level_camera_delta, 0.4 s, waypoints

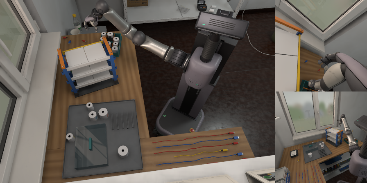R -288 799 982, 0 100 0, -91 0 40, 47, tips 13 9 105, 20 69 106, 5 69 105, -8 34 55. Base. Camera 1207, 0 84 54, 100 0 0

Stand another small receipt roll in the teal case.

R500500498500500500501t500499500i500500500m500500500r500500500 B532472636
